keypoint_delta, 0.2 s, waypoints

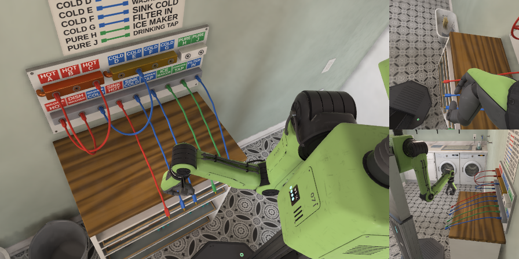R 84 911 404, 56 83 -5, -81 56 18, 9, tips 18 30 107, 18 64 108, 6 43 74, -10 40 66. Base. Camera 1904, 10 80 59, 99 -13 0

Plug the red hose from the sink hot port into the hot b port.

R501500499504497500497502502t500500500i500500500m500500500r500500499 B532500519
